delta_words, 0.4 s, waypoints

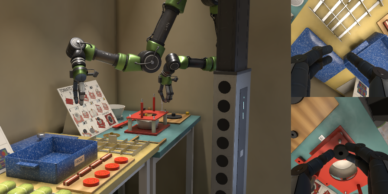R 115 373 2221, 0 100 0, 55 0 -83, 19, tips 0 -17 144, 12 18 146, -12 18 146. L -284 282 1648, 0 100 0, 36 0 -93, 27, tips 0 23 145, 12 -21 147, -12 -21 147. Base. Camera 536, 0 16 99, 100 0 0

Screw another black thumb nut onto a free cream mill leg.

R left 1 down 25 away 1 tipaway 0 close 15t500517493i500484494m500485495 L right 0t500500501i500500500m500500500 B500500500
